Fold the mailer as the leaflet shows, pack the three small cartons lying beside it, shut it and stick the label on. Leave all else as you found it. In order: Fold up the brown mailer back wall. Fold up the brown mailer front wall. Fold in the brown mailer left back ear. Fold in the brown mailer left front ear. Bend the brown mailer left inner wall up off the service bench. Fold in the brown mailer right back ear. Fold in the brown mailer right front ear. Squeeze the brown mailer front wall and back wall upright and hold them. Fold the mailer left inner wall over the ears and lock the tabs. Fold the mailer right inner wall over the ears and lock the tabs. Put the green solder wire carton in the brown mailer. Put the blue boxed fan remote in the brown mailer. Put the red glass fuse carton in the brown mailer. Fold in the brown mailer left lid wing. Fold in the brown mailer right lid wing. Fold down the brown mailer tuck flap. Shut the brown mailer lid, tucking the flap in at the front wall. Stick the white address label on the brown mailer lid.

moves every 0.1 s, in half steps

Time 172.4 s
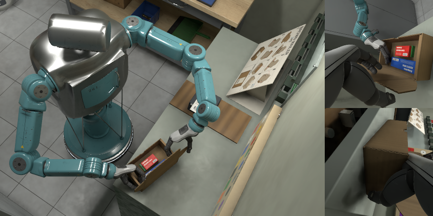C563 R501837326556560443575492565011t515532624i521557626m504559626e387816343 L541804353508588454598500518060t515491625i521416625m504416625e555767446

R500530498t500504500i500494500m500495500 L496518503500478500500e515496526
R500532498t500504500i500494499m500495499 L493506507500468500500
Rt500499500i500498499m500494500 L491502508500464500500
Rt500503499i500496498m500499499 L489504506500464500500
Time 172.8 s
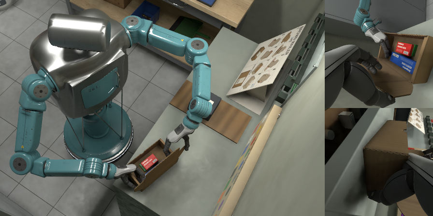C563 R502837327556561444575492565007t514532625i521554626m504555626e387816343 L540805355519588457592500540060t514491625i521416625m505416625e558766452

Rt501508498i499493498m500498499 L488504502500464500500
R497528494t502514496i499490497m500497497 L488506500500464500500
Rt502515496 L486506499500462500500e498460509
Ri499490496m500496498 L479508496500464502500t503499500m499500501
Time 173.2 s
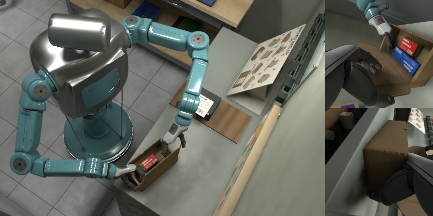C563 R501837327555562444575492565005t514534624i521553626m504555625e387815343 L537806356530588463578499562060t513491624i521416625m505416625e559760456

L470508493500468502500t504499500
L463510487500476502500m498498501
L463510476500486500500t504498500
L469510473500498500500t503497500m500499500
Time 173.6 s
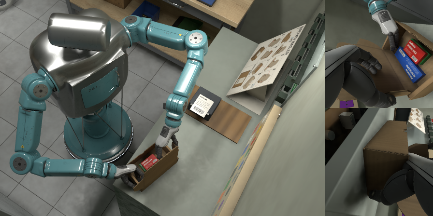C563 R501837327555562444575492565005t514534625i520553626m504555625e387815343 L530808354535588468569499572063t516494624i521416625m503416626e556754452

L474510472500512500500t502496500
L481508473500524502500t502495500
L489506474500530502500t501494500
L497506472500532500500t500493500
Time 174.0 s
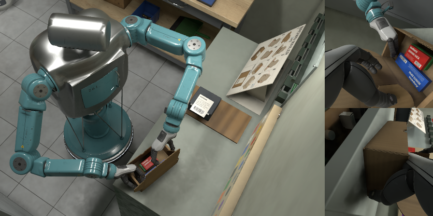C563 R501837327555562444576492565005t514534625i520552626m504554625e387815343 L527809349528588463580499560062t517493624i521416625m504416626e555758447

L506506466500530500500
L513508463500528500500t499493500
L521510459500526500500t498494500
L518510466500520500500
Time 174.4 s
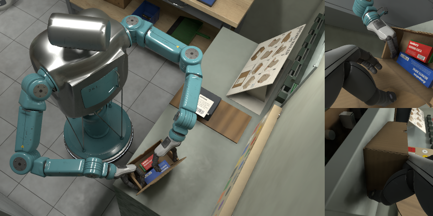C563 R501837327554562443576492565005t514533625i520552626m504554625e387815343 L529810342521588458590499544058t518489624i521416625m504416626e552766441

L510506480500512502500t496496500
Lt496498500
Lt495498500
Lt495499500
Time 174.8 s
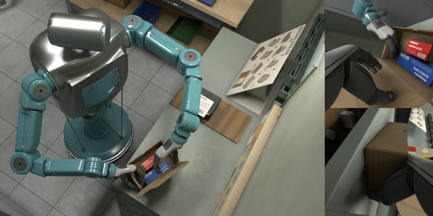C563 R501837326554562443576492564005t514533625i520552625m504554625e388816343 L530810341519589458591500541057t518488624i521416625m504416626e550768438

Lt494500500
hold
Lt494500500
L502504491t494501500
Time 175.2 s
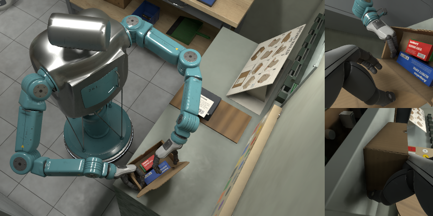C563 R501837326554562443576492564005t514533625i520552625m504554625e388816343 L529810341519589458591500541058t516489625i521416625m504416626e550768438

L499504486
L499504484t494501500
L499504484e492494489
L500504488e495494493
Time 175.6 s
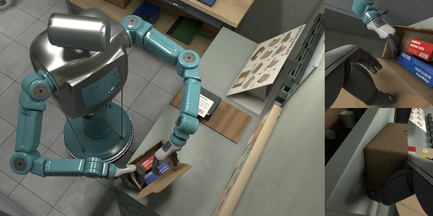C563 R501837326554562443576492564005t514532625i520552625m504553624e388816343 L529811339519589458591500541062t515493625i521416625m504416626e549767436

L502502491
Lt495497499
Lt496496499
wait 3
L487500519t497497500
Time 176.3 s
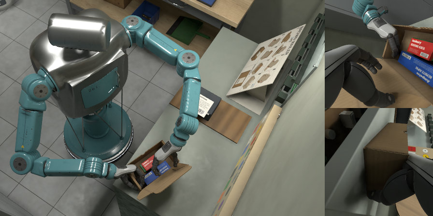C563 R501837326554562443576492564005t514532625i520552625m504553624e388816343 L529811338519588458591500541060t514491624i521416625m504416626e548767436

L471498542
L467494555
L466494555500500500500
L464494556t500499500e525476546
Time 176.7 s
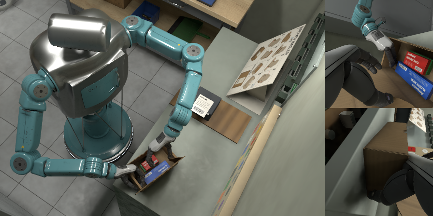C563 R501837326554562443576492564005t514533625i520552625m504553624e388816343 L522809349520588457591500541058t512489624i521416625m504416626e554764445

L467496553t501500500e520476541
R499528496 L480498532t503502500e511484524
hold
hold
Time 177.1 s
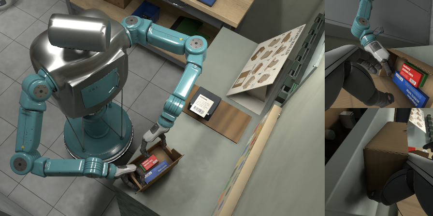C563 R501837327554562443576492565005t514533625i520552625m504554625e388816343 L517808356520588457591500541059t514490624i521416625m504416626e557760450

Lt501501500
hold
hold
hold
L503504495
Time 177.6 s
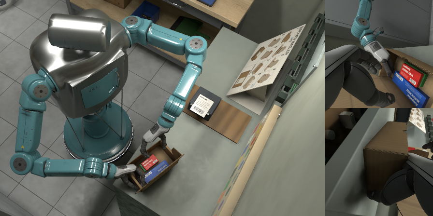C563 R501837327555562444576492565005t514533625i520552625m504554625e388816343 L517808356519588457591500541060t515490624i521416625m504416626e557760450

hold
L501504496
hold
hold
hold
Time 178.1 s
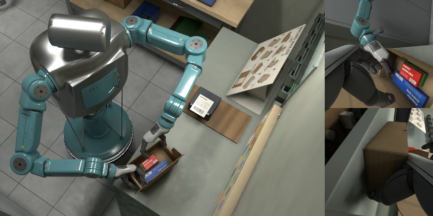C563 R501837327555562444576492565005t514533625i520552625m504554625e388816343 L517809356519588457591500541060t515490624i521416625m504416626e556761450

L491490475500486500500
L483480452500472500500
L476474439500464500500
L479474441500464500500e454450452
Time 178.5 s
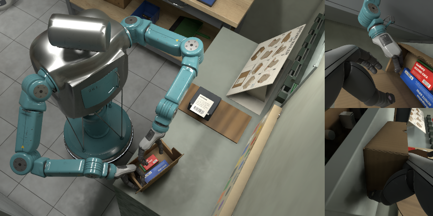C563 R501837327555562444576492565005t514533625i520552625m504554625e388816343 L514805347527588462582499558060t515490624i521416625m504416626e552755443

L479474443498464500500e450452452
L479474443498464500500e446458453
L477476441500464500500
L477474441500464500500
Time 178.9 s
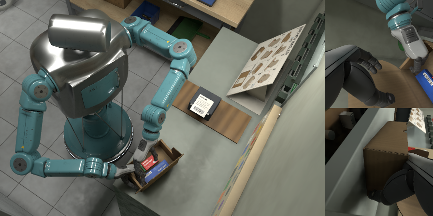C563 R501837327555562444576492565005t514533625i520552625m504554625e388816343 L510799336536588471564499577060t515490624i521416625m504416626e540746433

L477476441498464500500
L483476440498464500500
L493486440500470500500e440516450
L504498442500476500500e449536455
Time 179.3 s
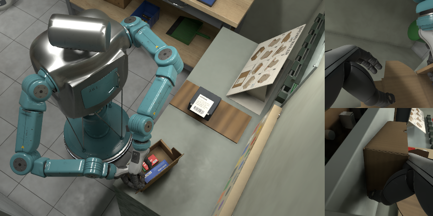C563 R501837327555562444576492565005t514533625i520552625m504554625e388816343 L507795324542588480544500590060t515490624i521416625m504416626e527745422

L512522457500486500500e474548470
L513542473e492548481
L510556486e506550491
L504554491500504500500e512548498
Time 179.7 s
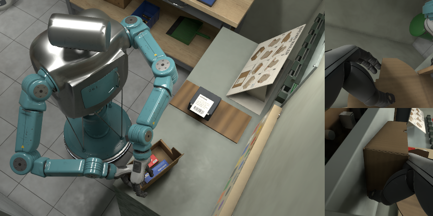C563 R501837327555562444576492565005t514533625i520552625m504554625e388816343 L509803320543588482540500592060t515490624i521416625m504416626e523755417

L498536498500516500500e521540506
L494516503498530500500
L493504505500538500500
L493504505500538500500
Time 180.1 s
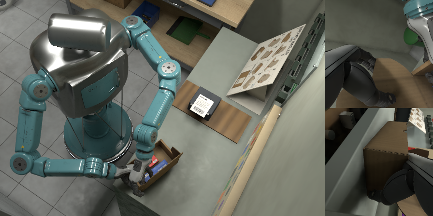C563 R501837327555562444576492565005t514533625i520552625m504554625e388816343 L507806320538588472559500581061t516492624i521416625m504416626e528762419

L493504507500538500500
L496504509500540500500
L498506511502540500500t498498500
L501506514502538500500t497497500
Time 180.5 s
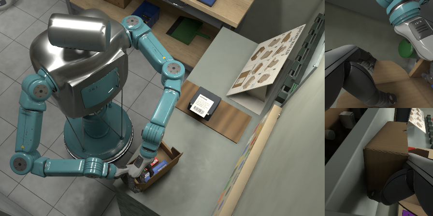C563 R501837327555562444576492565005t514533625i520552625m504554625e388816343 L506806323529588463578500562061t517492624i520415625m504416626e532766421

L504508522502528500500i501501500
L508508531502518500500
L513510536t497500500
L519510537t499501500i501502500
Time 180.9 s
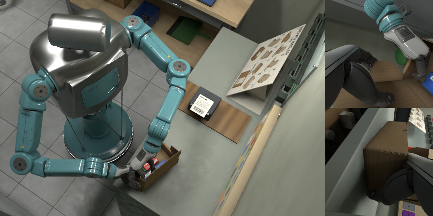C563 R501837327555562444576492565005t514533625i520552625m504554625e388816343 L507806329525588460585500553060t514490624i521414625m504416626e538768425

L528512531500496500500t501501500e536496532
L535512522500490500500i501503500
L541512511500482500500
L545512502502474500500m500504499
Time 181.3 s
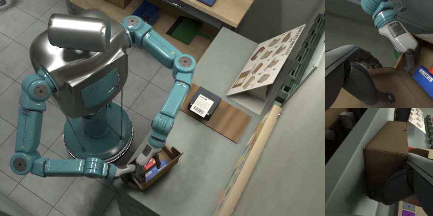C563 R501837327555562444576492565005t514533625i520552626m504554625e388816343 L513808334529588462580500560062t515490624i522416625m504410626e544768431

L547512489502470500500i499501500
L543512482502470500500i499499500m500508499
L530508484500478500500m500508499
Lm500507500
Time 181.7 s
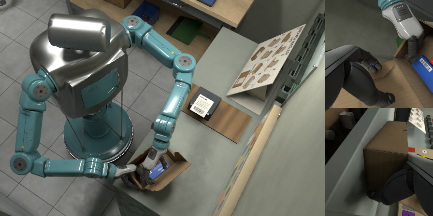C563 R501837327555562444576492565005t514533625i520552626m504554625e388816343 L520810332534588468569500573059t515490624i521416625m505415625e544767431

hold
Lm499504500
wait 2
L509504496t500499500i500501500m499501500
L514504497t501492500i500505500m500502500
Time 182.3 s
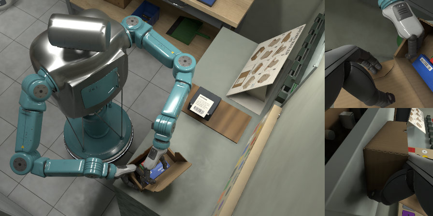C563 R501837327555562444576492565005t514533625i520552626m504554625e388816343 L520810332535588467568500573058t515490624i521416625m504417625e544767431

L516504499t501482498i500512499m500505499
L516504501t502473496i499517498m500510499
Lt499503500i500499500m499502501
L504504499
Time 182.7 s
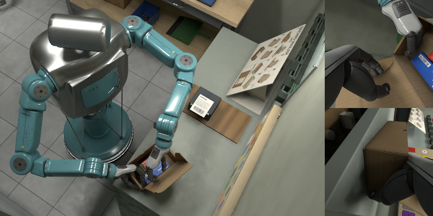C563 R501837327555562444576492565005t514533625i520552626m504554625e388816343 L522810333535588468568500573035t516474623i521426625m505423624e545767432

L484502515
L465498533m499496501e513482518
L455496541e514478520
L453494543m500496501
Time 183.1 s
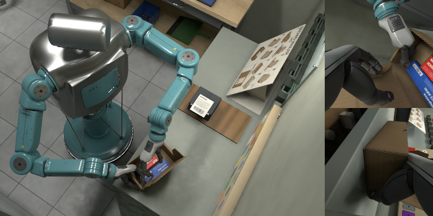C563 R501837327555562444576492565005t514533625i520552626m504554625e388815343 L515809340535588468568500573052t515486624i521420625m504419625e548764435

L453496545
L459494540500498502500m500499500
L478482522495488507500m500501499
L499470504490476512500m500502499
